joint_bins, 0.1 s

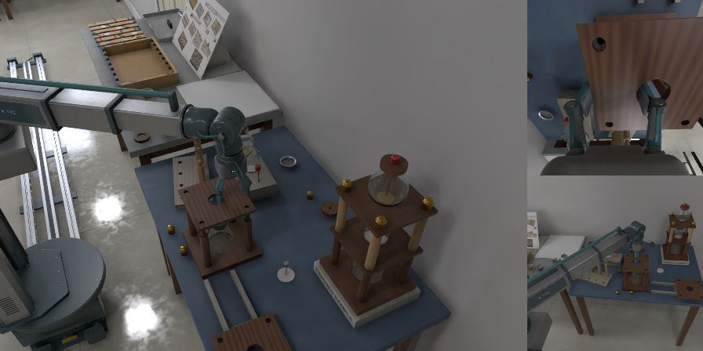R joints 44 94 160 165 0 -94 47, 610 -549 185, 0 0 -100, -100 3 0, 60. Torso joints 587. Camera 297 -1339 1011, 34 66 -67, 89 -46 -1

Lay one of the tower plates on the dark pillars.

128 126 128 128 128 129 129 135 128
